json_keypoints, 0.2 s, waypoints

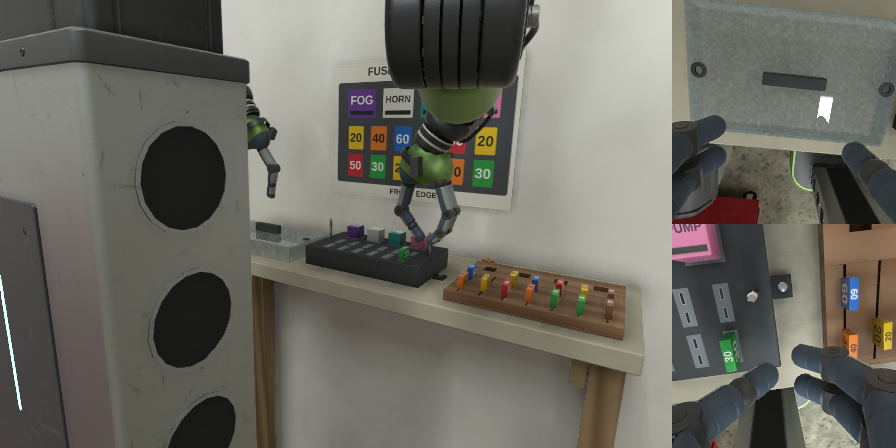R 399 -86 942, 0 -7 -100, -3 -100 7, 9, tips 0 -12 144, 12 14 146, -12 14 146. L 405 312 986, 4 1 -100, -1 -100 -1, 80, tips 0 49 145, 12 -48 147, -12 -48 147. Base. Camera -296 -344 1118, 83 52 -22, 54 -84 1
{"right": {"points": [399.3, -77.7, 1061.8, 400.0, -71.9, 941.1, 399.0, -101.1, 943.2], "thumb": [0.0, -12.5, 143.6], "index": [11.5, 13.8, 145.9], "middle": [-11.5, 13.9, 146.1]}, "left": {"points": [399.8, 310.9, 1106.0, 404.0, 262.1, 985.6, 405.3, 362.3, 986.7], "thumb": [0.0, 49.5, 145.5], "index": [11.5, -47.9, 146.9], "middle": [-11.5, -47.9, 146.9]}, "base": [0.0, 0.0, 0.000]}

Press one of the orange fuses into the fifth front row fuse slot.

{"right": {"points": [389.9, -138.2, 1046.7, 390.6, -122.9, 926.5, 390.0, -156.6, 926.9], "thumb": [0.0, -16.0, 145.4], "index": [11.5, 15.2, 146.9], "middle": [-11.5, 15.3, 146.1]}, "left": {"points": [399.8, 310.5, 1106.0, 404.1, 261.7, 985.5, 405.4, 362.3, 986.7], "thumb": [0.0, 49.2, 146.1], "index": [11.5, -48.3, 147.0], "middle": [-11.5, -48.3, 147.0]}, "base": [-0.1, 0.0, 0.000]}
